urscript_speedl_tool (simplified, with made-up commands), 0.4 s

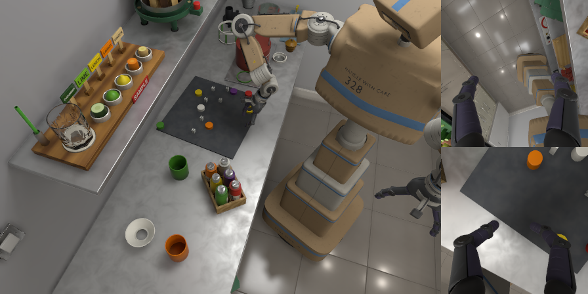R 106 1167 952, -39 92 -6, -14 0 99, 55, tips 0 -36 146, 0 36 147. L 470 772 315, 0 100 0, -72 0 69, 126, tips 0 75 146, 0 -74 147. Base. Camera 1260, -1 83 56, 100 1 0

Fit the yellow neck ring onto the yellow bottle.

right: speedl(in_tool([-0.094, 0.201, 0.030, -0.27, -0.08, 0.64]), a=5)
right: rq_move(143)
right: set_thumb([0.000, 0.000, 0.000])
right: set_index([0.000, 0.000, 0.000])
left: speedl(in_tool([-0.001, 0.001, 0.000, 0.00, 0.00, 0.00]), a=5)
left: rq_move(0)
left: set_thumb([0.000, 0.000, 0.000])
left: set_index([0.000, 0.000, 0.000])
set_base([0.000, 0.000, 0.000])
